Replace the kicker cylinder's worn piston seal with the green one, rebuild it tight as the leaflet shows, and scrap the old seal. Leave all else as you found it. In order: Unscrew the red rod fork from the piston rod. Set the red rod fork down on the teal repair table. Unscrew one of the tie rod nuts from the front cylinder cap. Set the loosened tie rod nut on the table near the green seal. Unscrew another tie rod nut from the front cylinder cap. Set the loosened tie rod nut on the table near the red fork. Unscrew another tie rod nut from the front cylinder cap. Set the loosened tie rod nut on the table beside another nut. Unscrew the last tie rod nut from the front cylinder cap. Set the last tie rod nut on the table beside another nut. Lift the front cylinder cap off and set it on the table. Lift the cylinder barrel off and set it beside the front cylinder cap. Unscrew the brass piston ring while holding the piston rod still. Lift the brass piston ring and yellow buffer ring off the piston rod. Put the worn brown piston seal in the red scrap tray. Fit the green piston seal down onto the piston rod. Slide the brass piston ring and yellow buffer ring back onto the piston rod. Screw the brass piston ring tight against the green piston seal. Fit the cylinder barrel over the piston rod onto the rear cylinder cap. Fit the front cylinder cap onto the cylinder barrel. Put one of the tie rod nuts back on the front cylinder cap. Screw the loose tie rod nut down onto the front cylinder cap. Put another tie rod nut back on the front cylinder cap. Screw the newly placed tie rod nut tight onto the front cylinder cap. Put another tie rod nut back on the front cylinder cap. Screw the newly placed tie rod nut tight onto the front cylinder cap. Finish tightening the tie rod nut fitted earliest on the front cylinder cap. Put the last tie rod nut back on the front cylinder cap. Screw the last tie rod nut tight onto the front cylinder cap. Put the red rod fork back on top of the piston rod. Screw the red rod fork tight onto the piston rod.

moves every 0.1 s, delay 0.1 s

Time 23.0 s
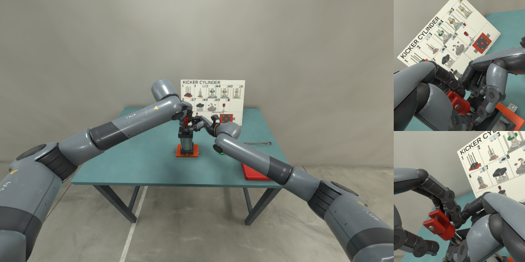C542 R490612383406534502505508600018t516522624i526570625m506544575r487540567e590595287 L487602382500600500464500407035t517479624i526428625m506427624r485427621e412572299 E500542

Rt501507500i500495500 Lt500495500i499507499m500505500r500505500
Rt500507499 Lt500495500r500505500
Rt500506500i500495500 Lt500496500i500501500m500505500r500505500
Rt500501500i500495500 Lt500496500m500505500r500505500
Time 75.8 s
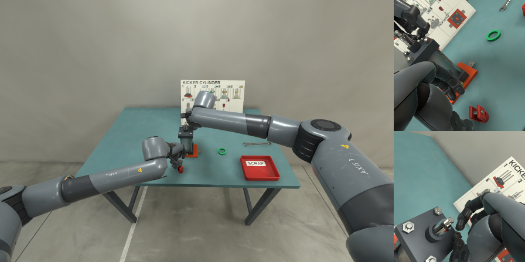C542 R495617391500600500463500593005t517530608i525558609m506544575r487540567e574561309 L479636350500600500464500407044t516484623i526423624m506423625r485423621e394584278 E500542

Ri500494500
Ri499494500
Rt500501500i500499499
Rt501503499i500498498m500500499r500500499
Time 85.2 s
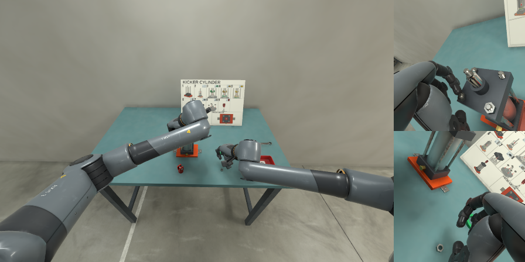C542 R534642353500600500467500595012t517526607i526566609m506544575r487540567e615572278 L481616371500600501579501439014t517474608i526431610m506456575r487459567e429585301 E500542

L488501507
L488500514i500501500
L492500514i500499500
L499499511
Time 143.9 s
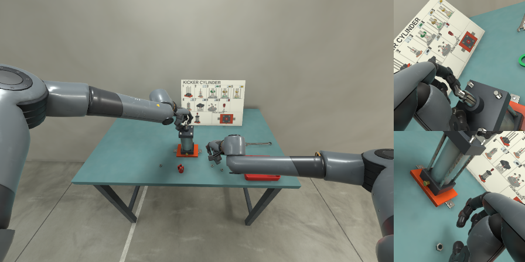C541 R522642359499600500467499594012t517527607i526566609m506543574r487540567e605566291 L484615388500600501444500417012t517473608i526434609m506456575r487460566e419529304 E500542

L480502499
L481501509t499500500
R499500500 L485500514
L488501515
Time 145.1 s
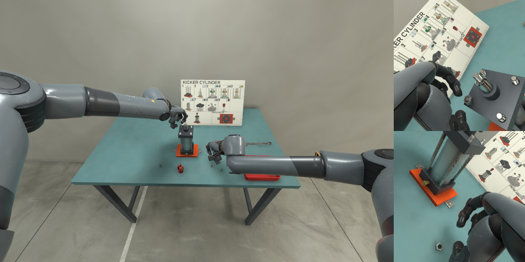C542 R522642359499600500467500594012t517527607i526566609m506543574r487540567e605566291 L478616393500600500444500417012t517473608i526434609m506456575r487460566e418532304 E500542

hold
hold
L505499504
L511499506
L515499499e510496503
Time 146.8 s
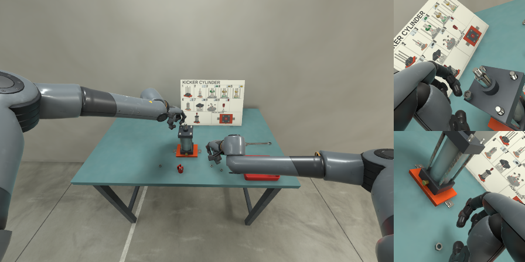C542 R522642359499600500467500594012t517527607i526566609m506543574r487540567e605566291 L477616392500600500444500417012t517474608i526434609m506456575r487460566e419531303 E500542

R502500499
R502500499 L502500500
L501500500
hold
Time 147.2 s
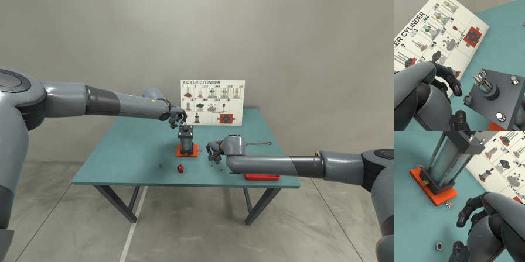C542 R522642359499600500467500594012t517527607i526566609m506543574r487540567e605566291 L478616393500600500444500417012t517474608i526434609m506456575r487460566e419530304 E500542

hold
hold
hold
L505500495
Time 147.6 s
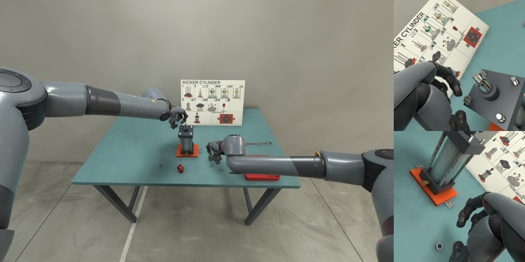C542 R522642359499600500467500594012t517527607i526566609m506543574r487540567e605566291 L478616393500600500444500417012t517474608i526434609m506456575r487460566e419530304 E500542

L509500490500498500500
L507499492500491500500
L504499496500486500500
L502500500500490500500
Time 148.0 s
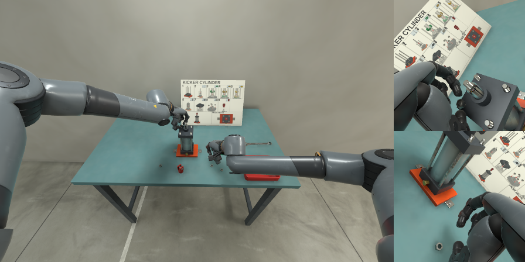C542 R522642359499600500467500594012t517527607i526566609m506543574r487540567e605566291 L481615390500600500454500411012t517474608i526434609m506456575r487460566e421527304 E500542

L501500502500495500500e504498501
Le504496500
hold
hold
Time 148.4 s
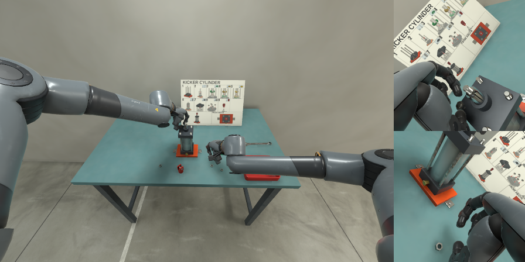C542 R522642359499600500467500594012t517527607i526566609m506543574r487540567e605566291 L481615390500600500458500409012t517474608i526434609m506456575r487460566e422526304 E500542

Lt500497500i500503500
Lt500495500i499505500
hold
Li499505500
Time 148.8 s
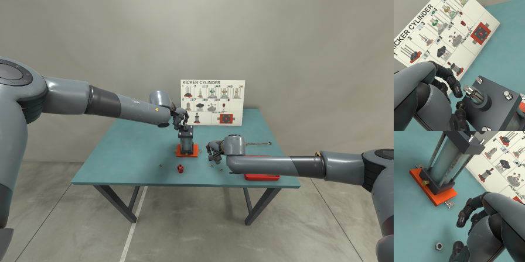C542 R522642359499600500467500594012t517527607i526566609m506543574r487540567e605566291 L481615390500600500458500409006t517470608i525438609m506456575r487460566e422526304 E500542

Li499505500
Lt500503500i499505500
Li499505500
Li499505500
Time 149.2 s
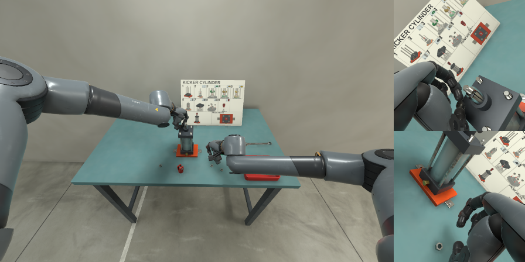C542 R522642359499600500467500594012t517527607i526566609m506543574r487540567e605566291 L481615390500600501458500409005t517471608i525444609m506456575r487460566e422526304 E500542

Lt501497499i500502498
Lt501493498i500504496m500500497r500500498
Lt501491497i500506495r500500497
Lt501496498i500504497m500500497
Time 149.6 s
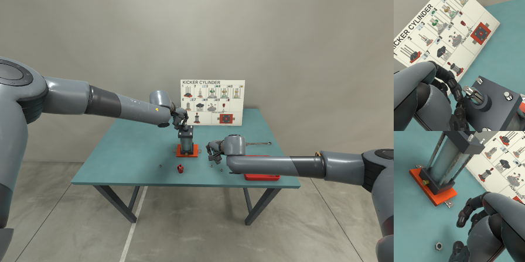C542 R522642359499600500467500594012t517527607i526566609m506543574r487540567e605566291 L481615390500600500458500409002t517469607i525444609m506456573r487460565e422526304 E500542

Lt500499499i500503498m500500497r500500497
Lm500500497r500500497
Lt500499500m500500497
Lm500500497r500500497
Lm500500497r500499498
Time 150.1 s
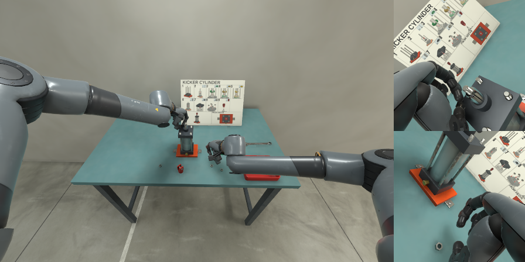C542 R522642359499600500467500594012t517527607i526566609m506543574r487540567e605566291 L481615390500600500458500409002t517469607i525444609m506456569r487460561e422526304 E500542

L499500500500499500500
L499500499500492500500r500499499
L499500499500483500500r500499499
L499500499500475499500t501498499i500504498m500499499
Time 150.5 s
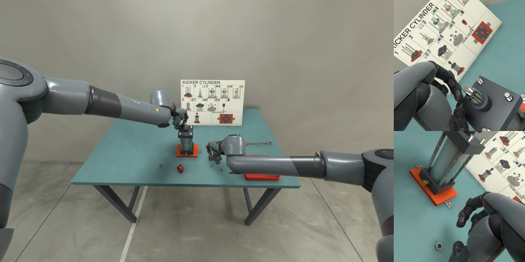C542 R522642359499600500467500594012t517527607i526566609m506543574r487540567e605566291 L481615390500600500466500406002t517469607i525444609m506456566r487459559e422527304 E500542

L499499498500471499500t501497499m500499498r500499499
L499499498500471500500t501496499i500505497r500499499e512499504
L499498499500472500500i500506497r500499499
L499496499500479501500t500496499i499507496m500500499r500500499
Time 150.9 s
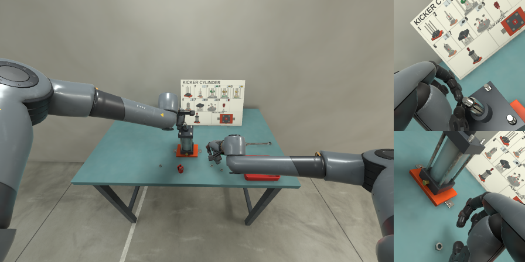C542 R522642359499600500467500594012t517527607i526566609m506543574r487540567e605566291 L481615390500600500507500400002t518468606i525444609m506455564r486457558e426527305 E500542

L500494499500486501500t500495498r500500499
L500493499500491500500t500494498i499507496
L500492499500495500500t501496499i500505498
L500494499500498500500t501497499i500504498
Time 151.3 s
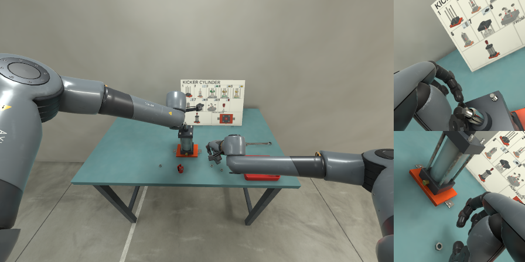C542 R522642359499600500467500594012t517527607i526566609m506543574r487540567e605566291 L480613390500600500527500404002t517468607i525445608m506455564r486457557e428526306 E500542

Li500504499m500500501r500500501
Lm500500502
hold
L500500500
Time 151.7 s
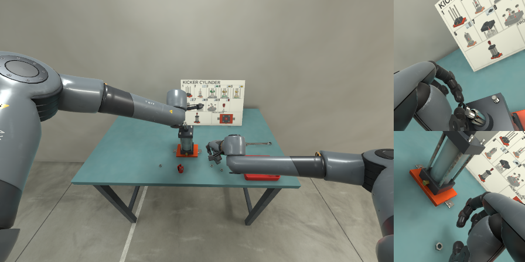C542 R522642359499600500467500594012t517527607i526566609m506543574r487540567e605566291 L480612389500600500528500404002t517469608i525446609m506455565r486457557e428526306 E500542

hold
L498497501
L493491503e498493497
L482490505
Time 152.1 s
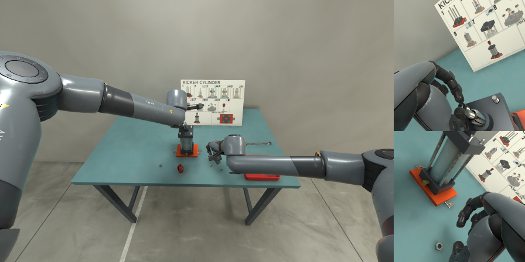C542 R522642359499600500467500594012t517527607i526566609m506543574r487540567e605566291 L480611390500600500528500404002t517469608i525446609m506455566r486457558e428525305 E500542

L468497506500502500500
L457508498500506500500
L453519483500512500500e459502482
L458528468500517500500e455503476
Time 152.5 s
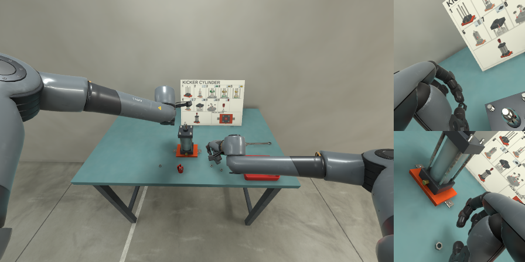C542 R522642359499600500467500594012t517527607i526566609m506543574r487540567e605566291 L465611390500600500521500402002t517469608i525446609m506455566r486457558e415525300 E500542

L467532456499520499500t501496498r500501501e452513473
L474533451499521499500t501495498i500504497m500500499e451520469
L475534451500521499500t501494498i500505497r500500499e457519467
L475536453500520500500t501493497i500506496m500500498
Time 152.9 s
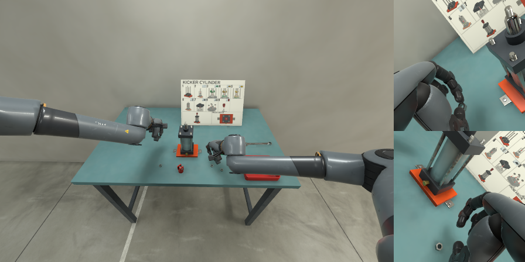C542 R522642359499600500467499594012t517527607i526566609m506543574r487540567e605566291 L451625372500600500492500400002t517469608i525446609m506455565r487458558e395531287 E500542

L477539455499519500500
L482540463499515499500t501492496i499507495
L487541476499510499500t501492497
L493537488499506500500i499507496
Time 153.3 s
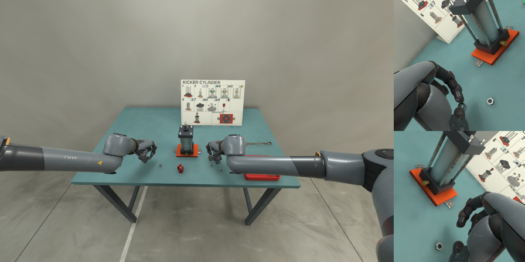C542 R522641359499600500467499594012t517527607i526566609m506543574r487540567e606566291 L442642355500600500468500405002t517469608i525446609m506455564r486458557e386541278 E500542

L498528495
L500517499t501495498i500504498
L500507500m500500501
Lr500500501
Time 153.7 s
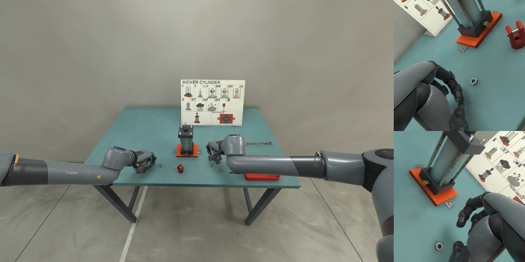C542 R522642359499600500467500594012t517527607i526566609m506543574r487540567e605566291 L441652353499600500464499407002t517469608i525446609m506455564r486458557e386548279 E500542

Lm500500502
hold
hold
hold
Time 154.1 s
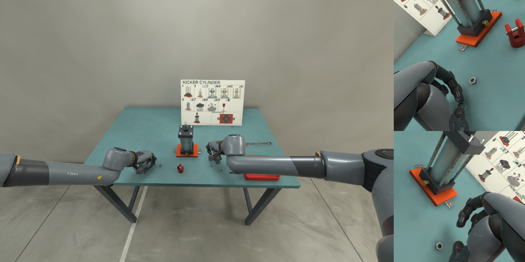C542 R522642359499600500467500594012t517527607i526566609m506543574r487540567e605566291 L441652353500600500464500407002t517469608i525446609m506455566r487458558e386548279 E500542

hold
hold
L500505500
L500511500
L500511500
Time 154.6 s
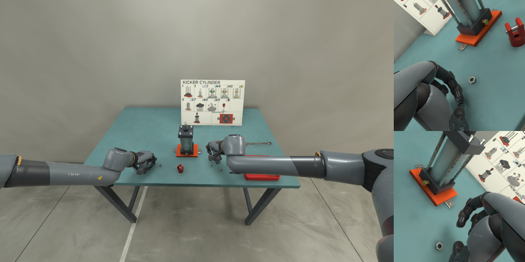C542 R522641359499600500467500594012t517527607i526566609m506543574r487540567e605566291 L441654353500600500465500406002t517469608i525446609m506455566r487458558e386549279 E500542

L500508500
L500504500
L500502499
Lt501494498i500505497m500500499
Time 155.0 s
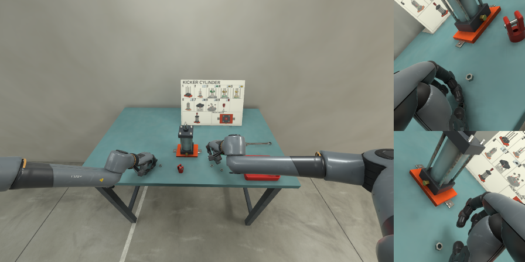C541 R522641359499600500467499594012t517527607i526566609m506543574r487540567e605566291 L441656354500600500465500406002t517469608i525446609m506455566r487458558e386551279 E500542

Lt501493498i499506497r500500499
Lt501494498i500505498
Lt501498499i500502499r500500499
L500501500t500501500i500499500m500500501r500500501
L500500500t500502500i500498500r500500501
L500498500t500503500i500497500
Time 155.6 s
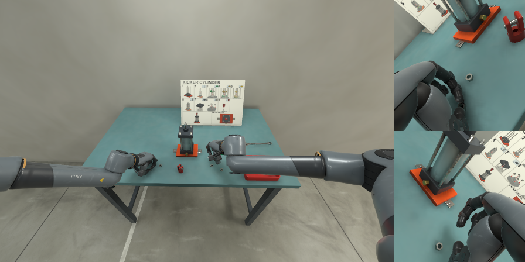C542 R522642359499600500467500594012t517527607i526566609m506543574r487540567e605566291 L441656353500600500465500407003t517469607i525445609m506455565r487458558e386551279 E500542

L500493499t500503500i500497500
L500486499t500506500i501490500m500501504r500501504e499487498
L500477500m500500506r500502506e499479497
L500470501t501501500m500501507r500502506e498474494
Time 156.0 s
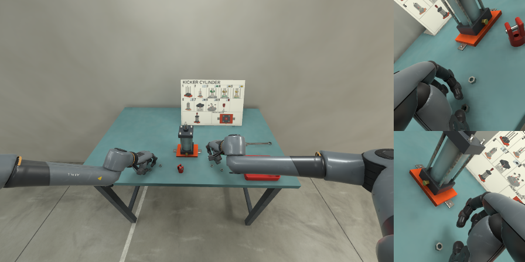C542 R522641359499600500467500594012t517527607i526566609m506543574r487540567e605566291 L441650353500600500464500407012t517475607i525436609m506456569r487459561e386546278 E500542

L500471500t500499500m500500505r500501505e499476494
R500500500 L500478500500500500500e501481497
L500488500m500500502
Lr500500501
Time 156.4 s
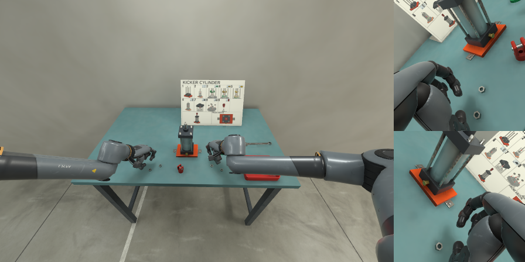C542 R522642359499600500467500594012t517527607i526566609m506543574r487540567e605566291 L441641353500600500464500407012t517474607i526434609m506456574r487460566e386539277 E500542

hold
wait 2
Lt500502504i500496505m500500504
Lt500512512i501484514m500494522
Lt500526516i502469515m500471543
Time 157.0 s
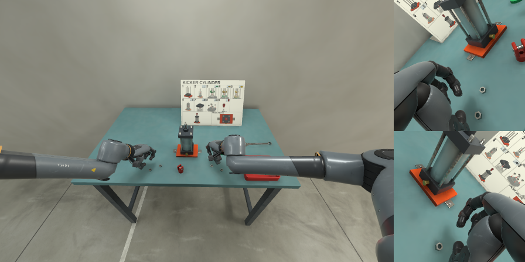C542 R522642359499600500467500594012t517527607i526566609m506543574r487540567e605566291 L441641353500600500464500407015t517475610i526431613m506457578r487460567e386538277 E500542

Lt500531511i503469508m500448543
Lt500527502i502478500m500445526
Li501490498m500462507
Lm500483500
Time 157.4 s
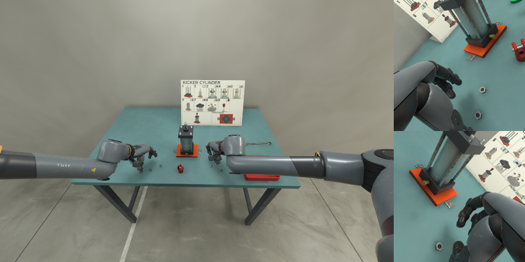C542 R522642359499600500467500594012t517527607i526566609m506543574r487540567e605566291 L441641353500600500464500407092t517508623i529396624m506403625r487460567e386538277 E500542

hold
hold
hold
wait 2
L504493503500499500500t500496502i500504502m500505500
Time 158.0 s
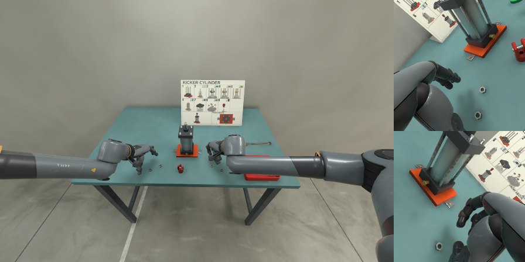C542 R522642359499600500467500594012t517527607i526566609m506543574r487540567e605566291 L441641353500600500464500407096t517512622i529394623m506393625r487460567e386538277 E500542

L508484506500498500500t500492503i500502501m500501500
L513474510500497500500t500496501e504488502
L517466513500495500500i500502501m500502500
L522459517500494500500t500501500
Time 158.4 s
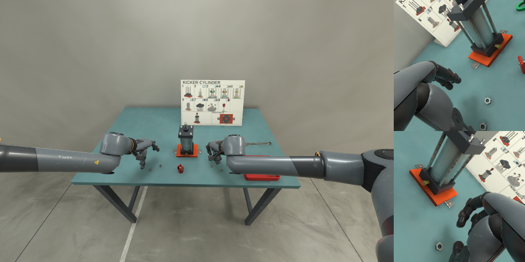C542 R522642359499600500467500594012t517527607i526566609m506543574r487540567e605566291 L446631357500600500469500405096t516508623i529396624m506395625r487460567e388533278 E500542

L527455521501493500500
L531455525500492501500
L535457527500491501500
L538463530500490501500e534480526
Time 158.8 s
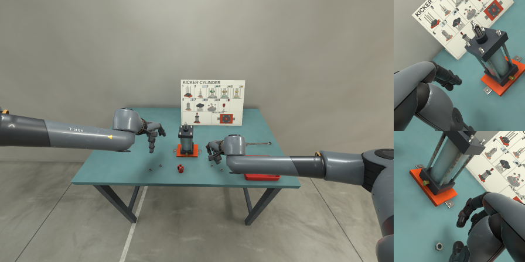C542 R522642359499600500467500594012t517527607i526566609m506543574r487540567e605566291 L459612367500600500480500402093t516508623i528400625m506398625r487460567e397524285 E500542

L539471530500490500500e538484527
L537479529501491500500e537491526
L532487525501492500500e533497522
L524493519501493500500
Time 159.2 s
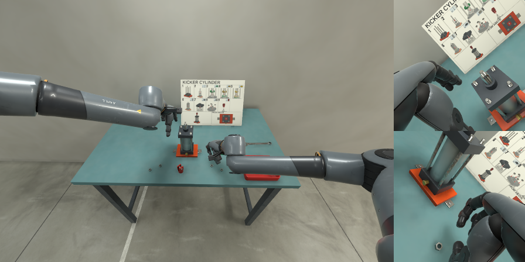C542 R522642359499600500467500594012t517527607i526566609m506543574r487540567e605566291 L475602379500600500494500400093t516508623i528400625m506398625r487460567e412519296 E500542

L516497512501495500500
L508500506
L502500502
hold
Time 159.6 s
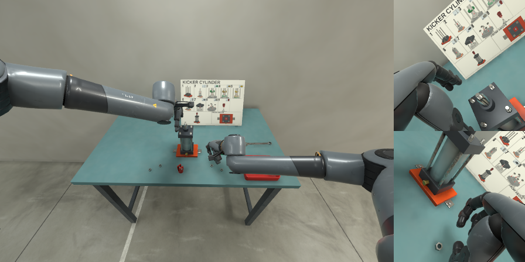C542 R522642359499600500467500594012t517527607i526566609m506543574r487540567e605566291 L480602382500600500499500400093t516508623i528400625m506398625r487460567e417520299 E500542

hold
hold
hold
L506504500t500498501i500501500
L512509500t500497501i501500500m500502500
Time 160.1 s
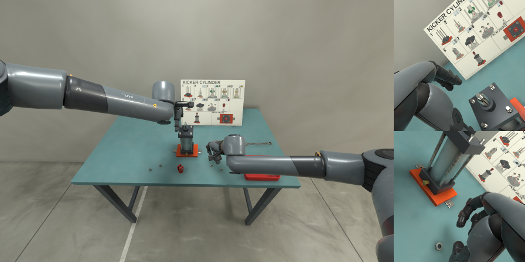C542 R522641359499600500467500594012t517527607i526566609m506543574r487540567e605566291 L480602383500600500499500400093t516508623i528400625m506398625r487460567e417520299 E500542

L518514500500500501500t500499500i500499499
L520518499t500499500m500501500
L515522499t500494501i500501500m500503500r500500499
L507523500t500499500i500499499m500502500r500500501e508511507
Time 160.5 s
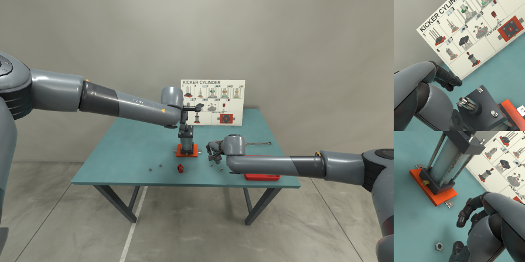C542 R522642359499600500467500594012t517527607i526566609m506543574r487540567e605566291 L487608383500600500499500400088t517506624i528403626m506400625r487460567e423525304 E500542

L501521500t500496501i500496499m500502500r500500499e505509505
L500516499t500503499i501494498m500500499r500500501
L500509499t500501500i501494498m500501500
L500503500t500495500i500498499m500503500r500500499
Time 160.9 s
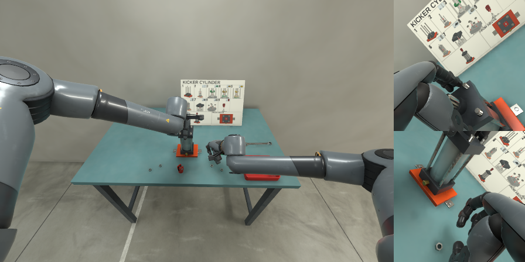C542 R522642359499600500467500594012t517527607i526566609m506543574r487540567e605566291 L488617382500600500499500400085t517503624i528403626m506402624r487460567e424528305 E500542

L500500500t500501499i500496498m500499500r500499500
Lt500501500m500500501r500500499
Lt500502499i500496498m500503500r500500501
Lt500496500i500499499m500505500
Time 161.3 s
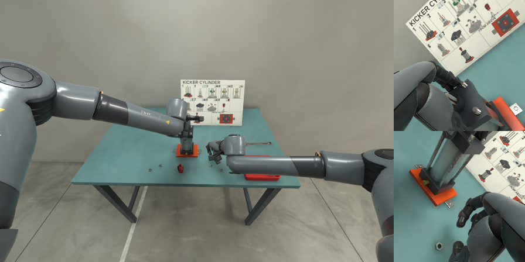C542 R522642359499600500467500594012t517527607i526566609m506543574r487540567e605566291 L488617383500600500499500400085t517504624i528404626m506402625r487459566e424528305 E500542

Lt500497499i500499498
Lt500496500i500497499m500505500
Lt500496500i501493498m500505500
Lt500495500m500505500
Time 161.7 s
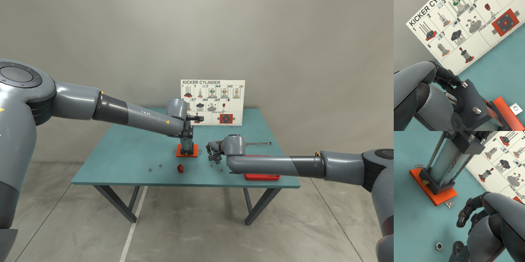C542 R522642359499600500467500594012t517527607i526566609m506543574r487540567e605566291 L488617383500600500499500400078t517499624i528402626m506409625r487460567e424528305 E500542

Lt500496500m500500499
Lt500496500m500499500
Lt500493500i500505501m500504499r500500499
Lt501483500i499510503m500509500r500500497
Lt501476499i499513503m500513499
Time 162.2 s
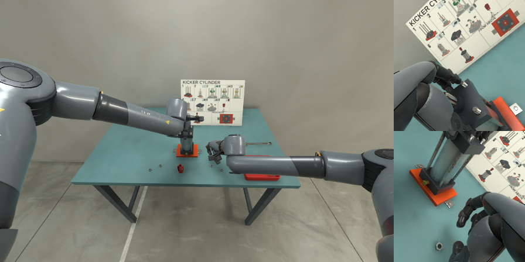C542 R522642359499600500467500594012t517527607i526566609m506543574r487540567e605566291 L488617383500600500499500400073t517495624i528400625m506409624r487460567e424528305 E500542

Lm500513499r500500497
Lt501478498i500507500m500516498r500500497
Li500506500r500500497
Lt501478498r500500497
